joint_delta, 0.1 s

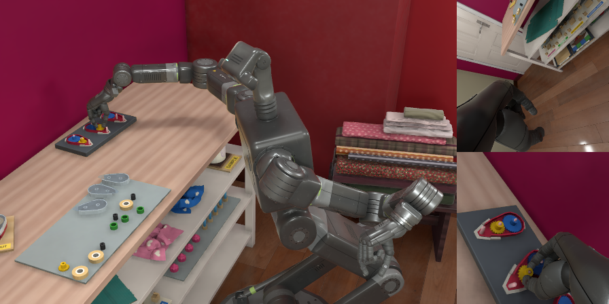R joints 99 74 -87 73 85 -55 8, 571 -561 866, 0 0 -100, 99 -13 0, 2, tips 15 34 124, 16 59 126, 7 44 67, -10 41 59, -22 41 54. L joints -51 -6 130 117 118 -110 -85, -121 463 921, 11 40 -91, -97 26 0, 12, tips 15 -27 124, 16 -65 126, 7 -44 74, -10 -40 66, -21 -39 59. Torso joints 182. Base. Camera 401 1533 1941, -13 -85 -51, -99 16 -1

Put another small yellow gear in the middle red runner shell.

R530501454501512515501498t501504498i501496498m500500500r500500501l501499500 L499501501499502500500500t500500500i500500500m500500499r500500500l501500499 T499 B500500500
